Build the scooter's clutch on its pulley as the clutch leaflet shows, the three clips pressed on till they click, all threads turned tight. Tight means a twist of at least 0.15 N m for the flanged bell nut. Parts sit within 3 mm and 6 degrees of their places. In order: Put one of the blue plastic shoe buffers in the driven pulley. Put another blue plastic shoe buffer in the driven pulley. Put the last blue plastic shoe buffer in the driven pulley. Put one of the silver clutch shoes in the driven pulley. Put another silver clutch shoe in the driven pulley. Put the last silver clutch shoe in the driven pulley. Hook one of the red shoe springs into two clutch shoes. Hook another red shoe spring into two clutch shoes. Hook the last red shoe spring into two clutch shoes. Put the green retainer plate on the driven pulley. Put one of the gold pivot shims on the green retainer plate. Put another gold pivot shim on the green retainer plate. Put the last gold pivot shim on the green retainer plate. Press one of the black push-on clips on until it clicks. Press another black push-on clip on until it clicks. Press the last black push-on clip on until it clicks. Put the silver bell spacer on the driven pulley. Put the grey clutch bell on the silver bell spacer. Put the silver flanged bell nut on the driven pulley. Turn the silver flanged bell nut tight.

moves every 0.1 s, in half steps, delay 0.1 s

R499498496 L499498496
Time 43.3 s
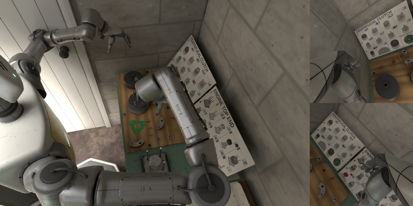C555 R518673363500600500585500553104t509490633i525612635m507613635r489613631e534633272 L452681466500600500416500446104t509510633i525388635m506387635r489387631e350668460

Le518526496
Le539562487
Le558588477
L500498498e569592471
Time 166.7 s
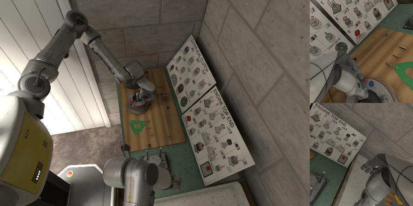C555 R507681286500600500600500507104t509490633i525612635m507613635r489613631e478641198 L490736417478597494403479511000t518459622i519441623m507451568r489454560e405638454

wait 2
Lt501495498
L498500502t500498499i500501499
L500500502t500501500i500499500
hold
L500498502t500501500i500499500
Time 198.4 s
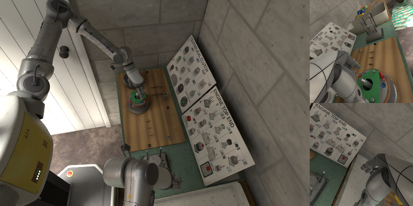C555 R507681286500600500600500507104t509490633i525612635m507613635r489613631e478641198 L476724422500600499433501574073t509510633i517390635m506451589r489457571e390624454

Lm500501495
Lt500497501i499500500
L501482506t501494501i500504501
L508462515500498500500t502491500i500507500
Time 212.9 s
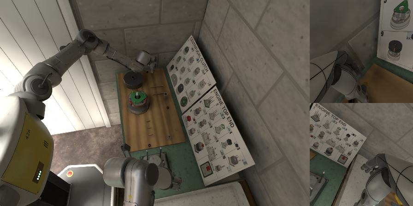C555 R507681286500600500600500507104t509490633i525612635m507613635r489613631e478642198 L502754496515599498478501402012t516469622i518430624m507453580r489456571e411663452

L498516498
L498506498
hold
Li499499500
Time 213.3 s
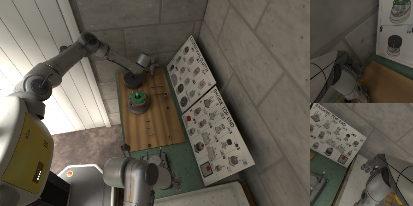C555 R507681286500600500600500507104t509490633i525612635m507613635r489613631e478641197 L502756496515599498478501402012t516469622i518430624m507453580r489456571e412665451

hold
Lt500499500i500502500
Lt501496500i501504500
hold
Lt500496500i500504500
Lt501496501i500504501
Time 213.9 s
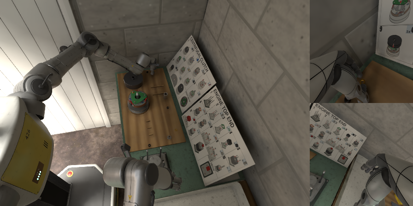C555 R507681286500600500600500507104t509490633i525612635m507613635r489613631e478642198 L502756496515599498478501402007t517466622i519433623m507453580r489456571e412665451

Lt501496501i500504501
Lt501496500i501504500
Lt501495500i501505500
Lt501495500i500505500
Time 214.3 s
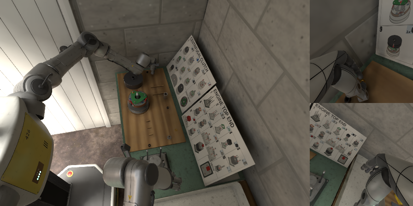C555 R507681286500600500600500507104t509490633i525612635m507613635r489613631e478642198 L502756496515599498478501402001t518462622i519437624m507453580r489456571e412665451

Lt500498499i500501499
Lt500497498i500502498m500500498r500500498
L498494498m500500497r500500497
L498482496m500500496r500500497
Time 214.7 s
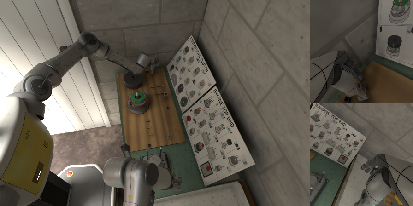C555 R507681286500600500600500507104t509490633i525612635m507613635r489613631e478642198 L502756496515599498478501402000t518461622i519437623m507453579r489456570e412665451

L496462484m500500497r500500497e495472505
L492444469500506498500e481454510
L486438439500526498500m500500498r500499498
L481446414500548500500
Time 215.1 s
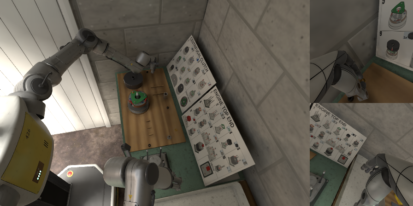C555 R507681286500600500600500507104t509490633i525612635m507613635r489613631e478641197 L502748492516599498475502403000t518461622i519437624m507453575r489456567e407656454

L480456406500562500500
L480464410498568500500
L483468417498570500500
L484470421498570500500
